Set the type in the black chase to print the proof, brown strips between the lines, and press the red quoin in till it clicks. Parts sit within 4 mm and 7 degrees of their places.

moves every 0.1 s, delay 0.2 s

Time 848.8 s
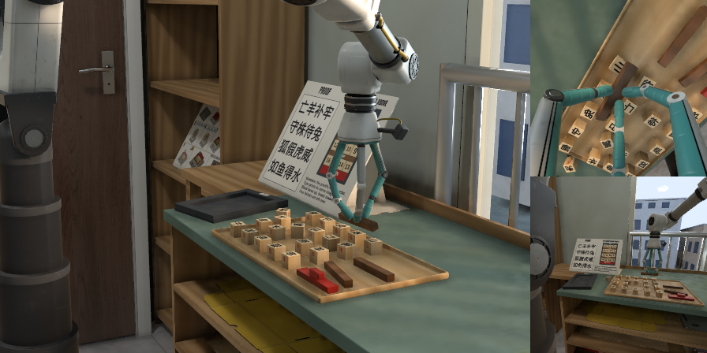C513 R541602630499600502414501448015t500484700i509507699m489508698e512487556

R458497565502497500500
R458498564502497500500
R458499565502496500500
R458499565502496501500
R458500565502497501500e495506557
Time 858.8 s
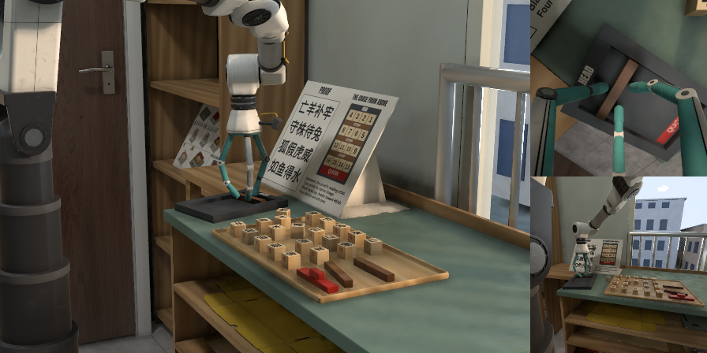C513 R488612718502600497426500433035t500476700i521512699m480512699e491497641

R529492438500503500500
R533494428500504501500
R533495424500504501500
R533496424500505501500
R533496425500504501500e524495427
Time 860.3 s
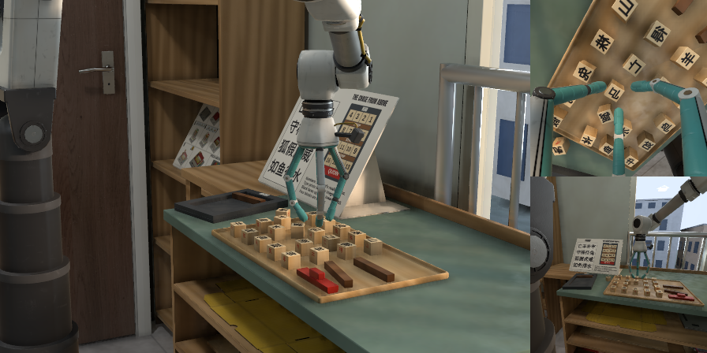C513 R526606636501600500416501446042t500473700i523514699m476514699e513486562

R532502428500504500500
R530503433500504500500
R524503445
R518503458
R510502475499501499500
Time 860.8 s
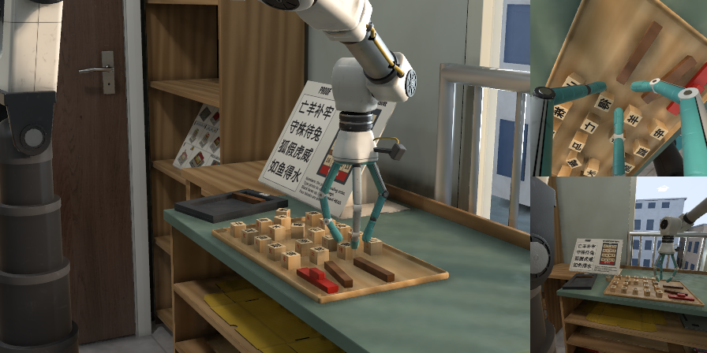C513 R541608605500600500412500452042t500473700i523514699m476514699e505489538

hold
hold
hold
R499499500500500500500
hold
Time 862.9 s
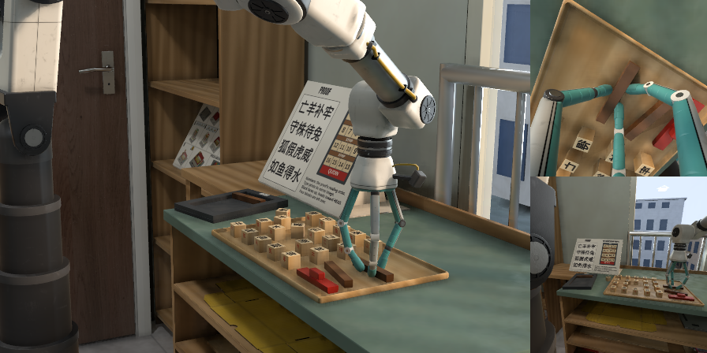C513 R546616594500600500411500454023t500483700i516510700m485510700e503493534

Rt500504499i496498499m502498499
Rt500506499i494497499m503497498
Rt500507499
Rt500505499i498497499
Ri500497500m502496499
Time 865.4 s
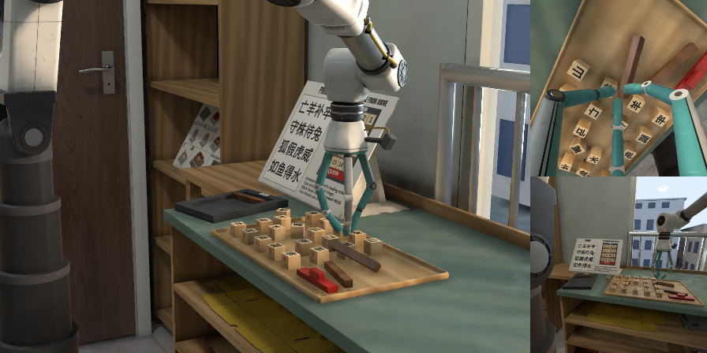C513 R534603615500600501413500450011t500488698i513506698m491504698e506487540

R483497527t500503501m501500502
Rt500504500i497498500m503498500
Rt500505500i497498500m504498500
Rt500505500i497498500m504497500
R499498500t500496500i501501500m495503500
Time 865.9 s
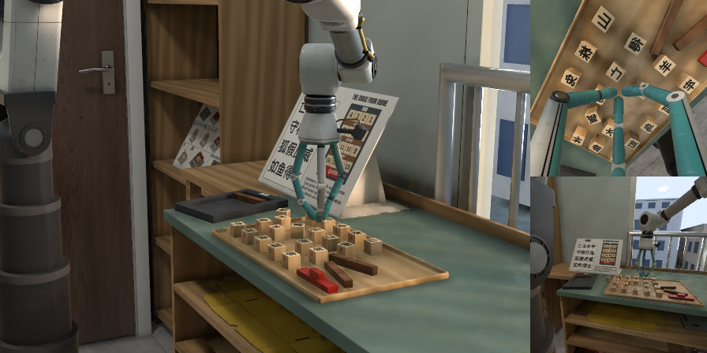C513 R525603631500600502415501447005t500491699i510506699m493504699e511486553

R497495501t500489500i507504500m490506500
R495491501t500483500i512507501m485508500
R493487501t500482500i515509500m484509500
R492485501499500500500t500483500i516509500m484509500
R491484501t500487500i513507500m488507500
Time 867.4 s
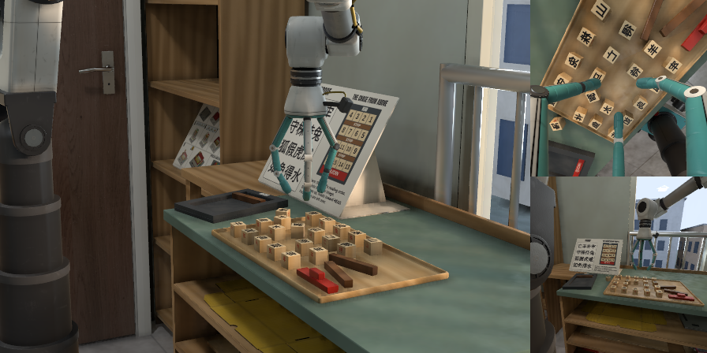C513 R518590632500600501415500447059t500464700i532518700m469518700e510481550

hold
hold
hold
R505500492500498500500t500502500i497499500m502499500
R513502484500496500500t500505499i494497499m506496499
R523509471500494500500t500502500i498499500m502499500e493505477
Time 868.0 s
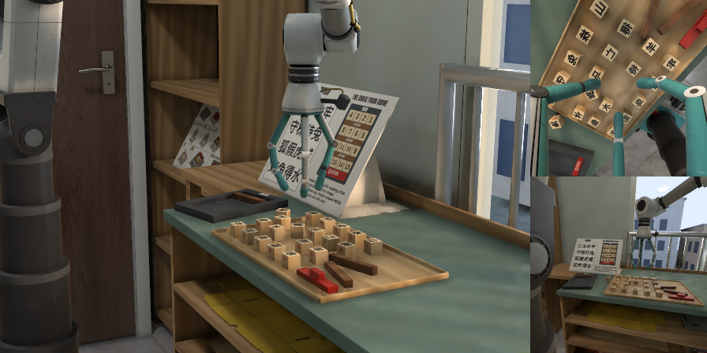C513 R517589632500600500415500447059t500464700i531518700m469518700e510480551

R531515463500493500500t500505499i495497499m506497499e490507473
R535522458500492500500t500499500i502501500m498501500e490508474
R537525457500491499500t500499500
R535528458500491499500
R533528461500492499500
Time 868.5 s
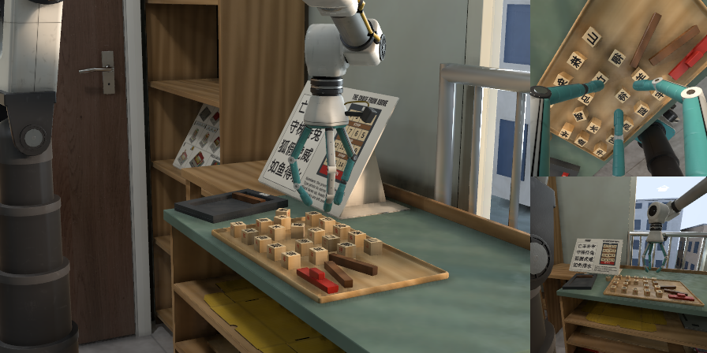C513 R528595619499600500420499439050t500468699i527516699m474515699e507482543

R527526468500494499500
R520523476500495499500
R511515486
R505507493
hold
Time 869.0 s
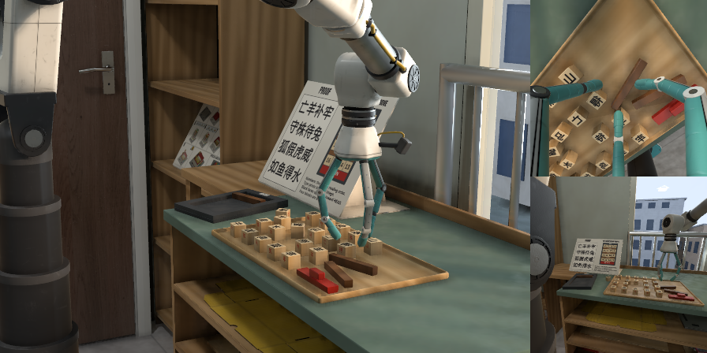C513 R541606605500600500427500432054t500467699i529517699m471516699e505487537

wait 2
R498498501
R499502502
R500509503
R500515504500501500500
R500514503
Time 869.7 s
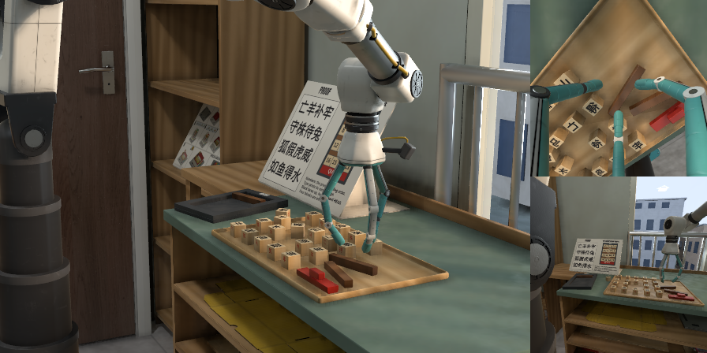C513 R542607604500600500427500431054t500467699i529517699m471516699e504488537

R500511501
R499507500500500500500
R500504499
R503502496
R506502493
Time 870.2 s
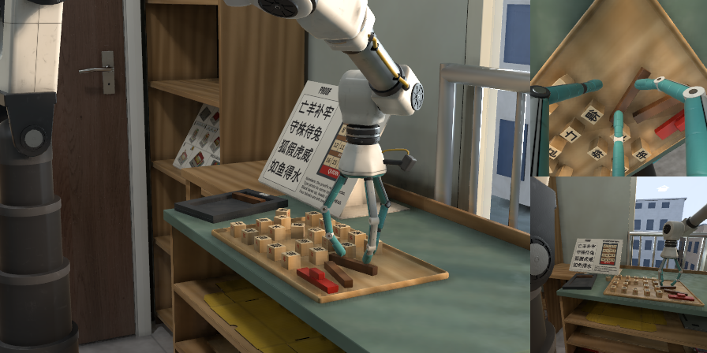C513 R542613604500600500427500432054t500467699i529517699m471516699e506491539

R509502490i500499501m500500501
R508502491i501499501m502500501
hold
R503503497i503500501m504500500
R503502499m505499500
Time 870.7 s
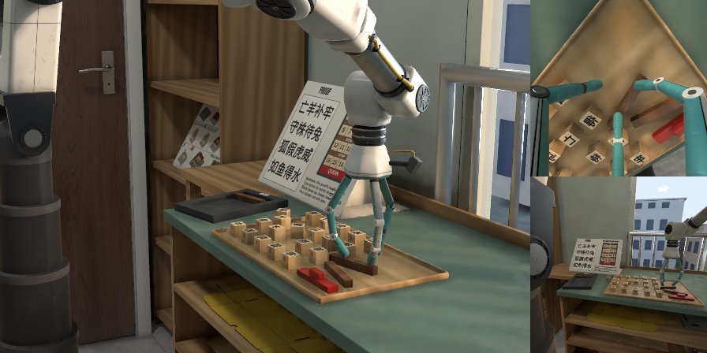C513 R545613603499600500427500432055t500467699i527516699m468517699e505491539

R503502501i504500501m506499500
R504502502
R504503503m505498500
R504503503i504500501
R504503503
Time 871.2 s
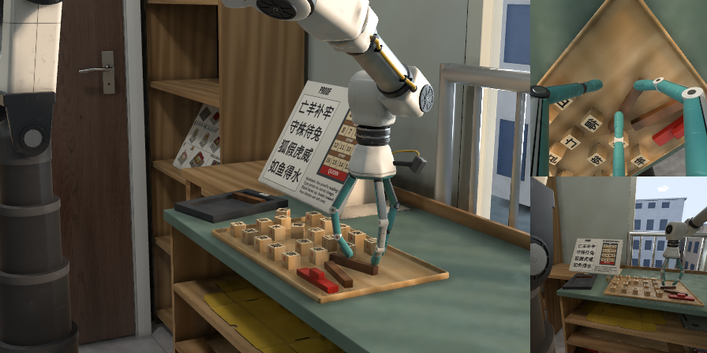C513 R546613603499600500427500432054t500467699i528516699m471517699e506492540

R503502503m501501501
R502497504i499501499m498501500
R501492504i498501499m497501500
R498487500t500504501i494498500m502497500
R492484494t500504500i496498500e496491490
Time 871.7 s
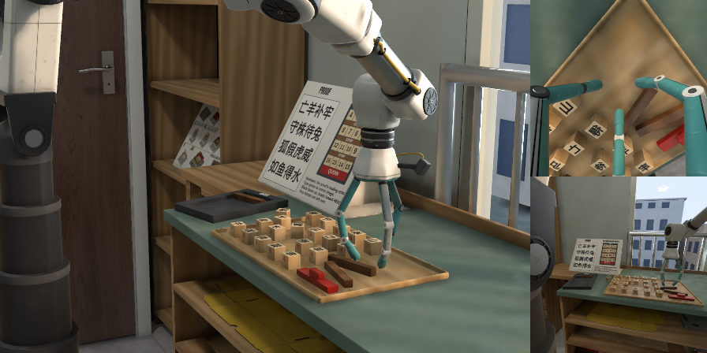C513 R549614604500600500427500432053t500467699i531516700m474516700e506493542

R486486489t500505500i496498500
R483490486t500504499i496498499m504498499
R485494488t500505499i494497499m506497498
Rt500501500i499499500m502500500
Rm498501501
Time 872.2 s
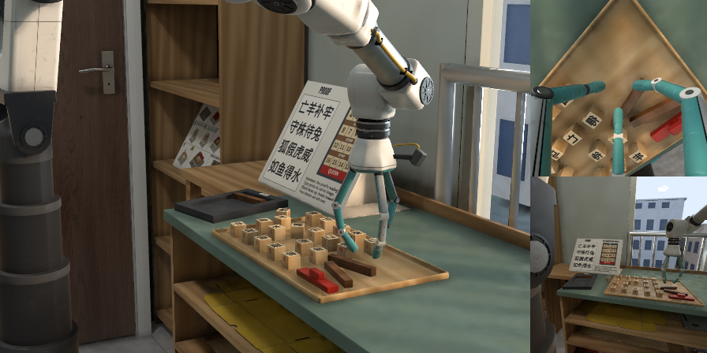C513 R546610601500600500427500432043t500472699i525515699m476513700e505489537

hold
Rm498501500
hold
R498499501t500497500i502502500m497502500
R496503506t500496500i503502500
R494507510500501500500t500497500
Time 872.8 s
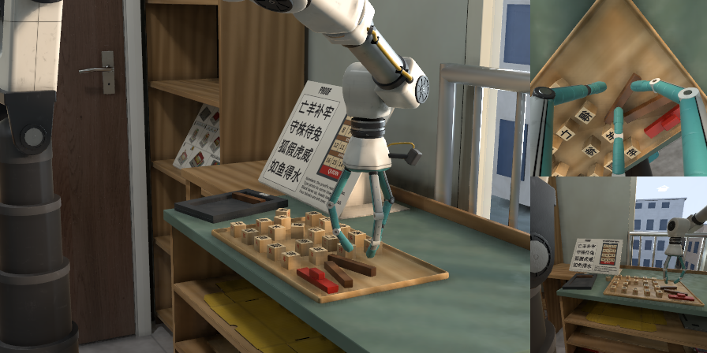C513 R544609600500600500427500432041t500473699i524513699m477513699e504489535

R494509509
R496509506
R498507502
R498506501
hold
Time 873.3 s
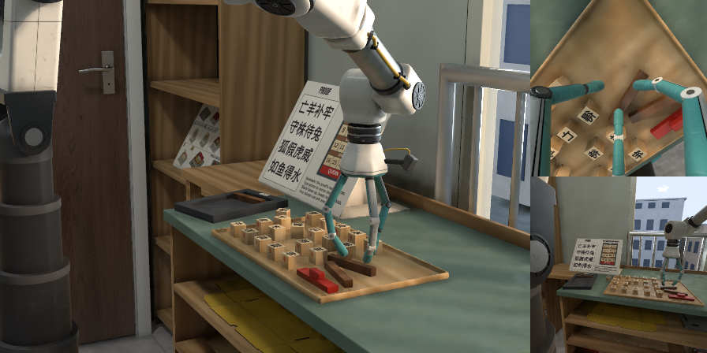C513 R542612602500600500426500432048t500470699i526515699m474515700e505490538

hold
hold
R500502501i499499501m498500501
R501501502
R502501503
R503501503i499499501
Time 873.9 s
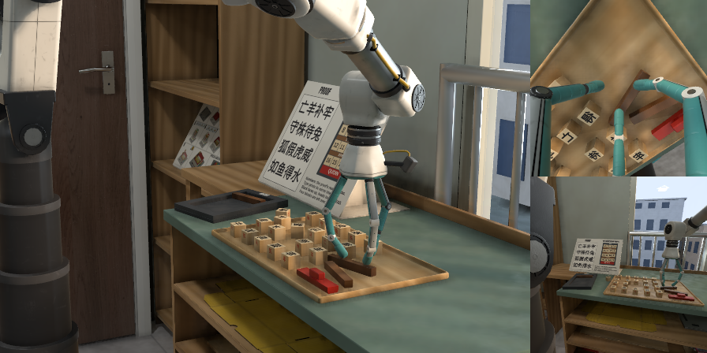C513 R542613603499600500426500432048t500470699i527516699m475515699e505491538

R503502504
R503503504
R502503503m498500500
R502502503i500501500
R501502503m498502500
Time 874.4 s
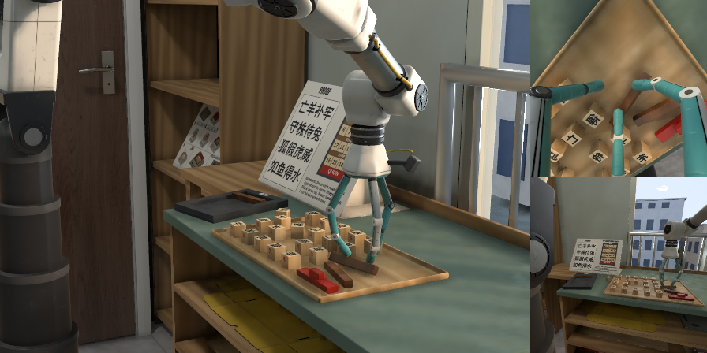C513 R544613604500600500426500432047t500470699i526514700m474514699e506491540

R502501504m500501500
Ri501501500m501501500
R501499503
R500494502m501500500
R499489501t500502500i498499500m502499500
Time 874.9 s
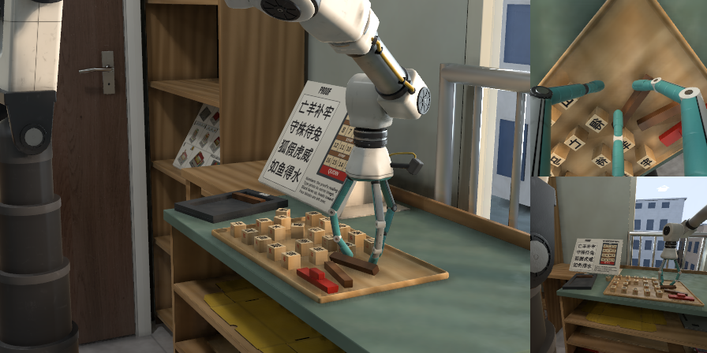C513 R546614605500600500426500432048t500470699i526515700m472515699e507492542

R493485497i496498499m503498500
R486484492t500504499i494496498m506497499
R482487489t500501500i499499500m501500500
R482491489t500504499i495497499m505498499
R487495493t500500501i502501501m499501501
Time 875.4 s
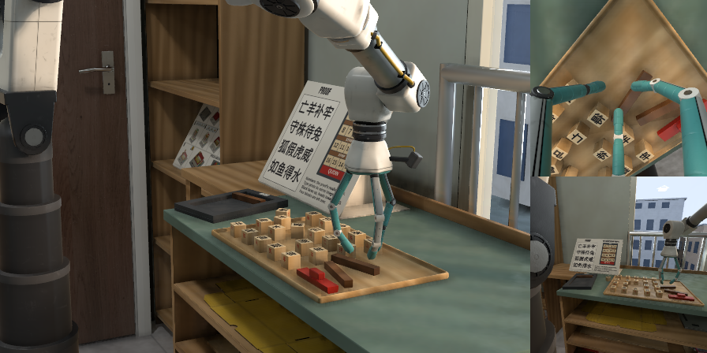C513 R544611605500600500426500432042t500472699i523513699m476514699e506490539

hold
hold
Rm499500500
hold
hold
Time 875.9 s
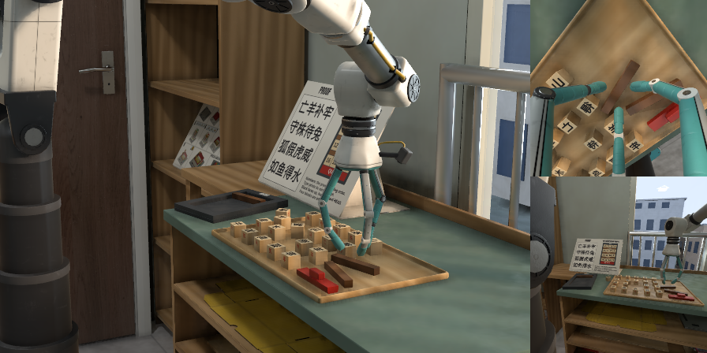C513 R540609602500600500426500432041t500473700i523513699m477514700e503489535

hold
R496501498
R494504497500501500500
R494507497
R496510498t500503500i498499500m503499500
R498512500t500506500i496498500m505497500
R498513500e503504506
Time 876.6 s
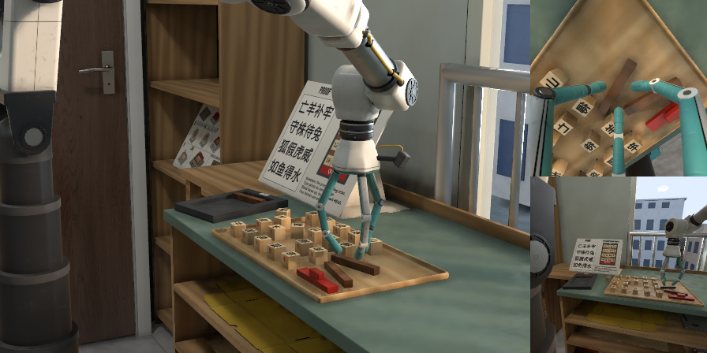C513 R539611601500600500426500433041t500473700i523513699m477513700e503490534

R498512500t500506500i496498500m504497500
R499509501t500506500i496498500m505497500
Rt500506500i496498500
Rt500506500i496498500m505498500
Rt500500499i496497500m500499500
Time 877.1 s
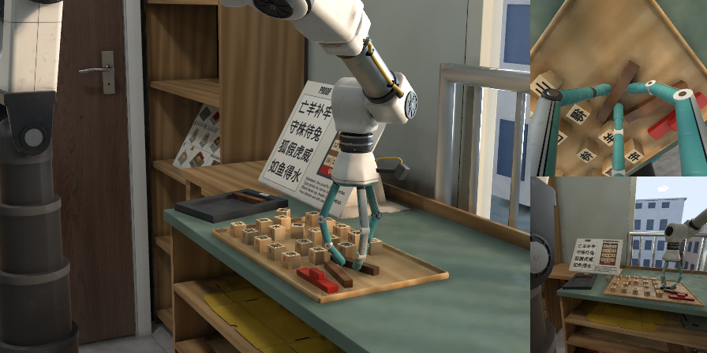C513 R539616601499600500426500433025t500482700i517510699m484510700e504491537

Ri496497500
Ri496497500
Rt500502499i499499499m502498499
Rt500506499i497497498m507496498
Rm506496498
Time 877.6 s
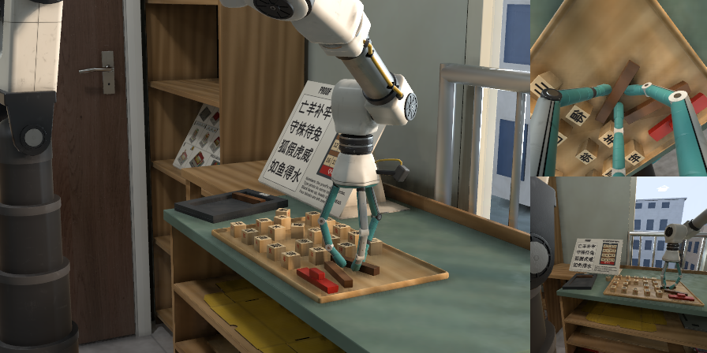C513 R539616601500600500426500433021t500482699i513508700m485509700e504491537

Rm504497499
Rt500504499i498496499m500497500
hold
Rm500496499
R499495500
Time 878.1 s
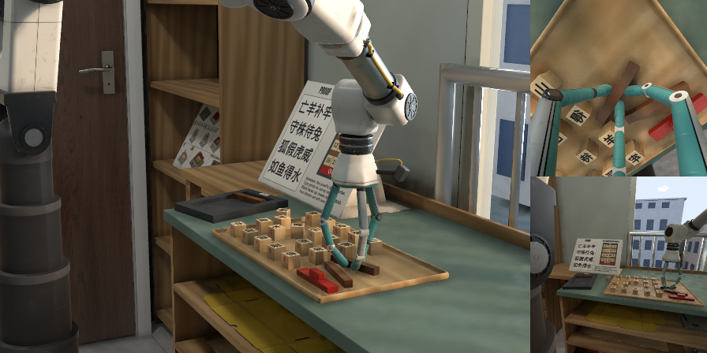C513 R539616601500600500426500433018t500483699i512508699m488508699e504491537

R499488500
R498479500
R498470500i500496500m500497500
R494469507
R489475518
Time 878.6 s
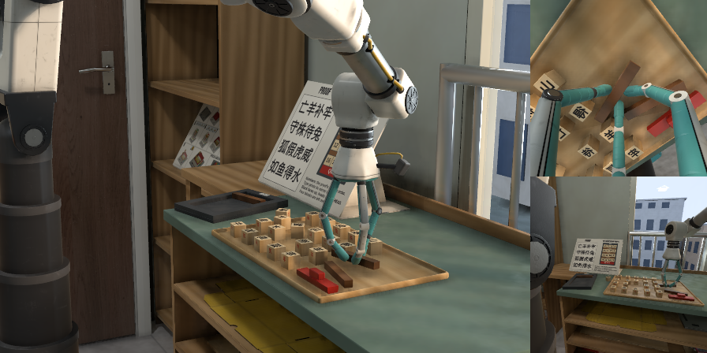C513 R539612601500600500426500433018t500482700i512508699m488508699e504490536

R480483535
R472489550e514495528
R466491561501501501500e517498538
R463493565e517499542
R462494567502501501500e516501545
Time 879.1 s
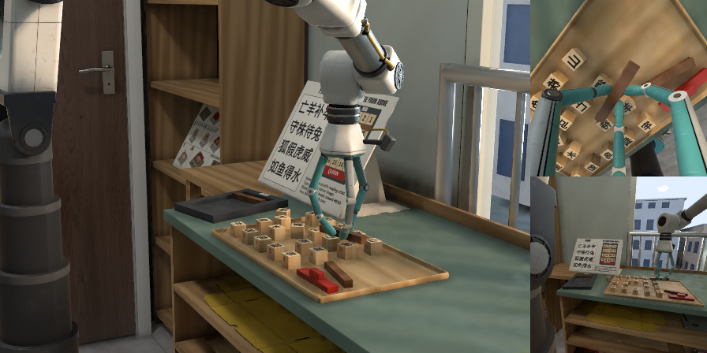C513 R532604612500600500426500433018t500482700i512508699m488508699e505487538

R461496567e515500548
R461497567502500501500e513503551
R461497567e511502554
R462498567502500501500
R462498567502500500500
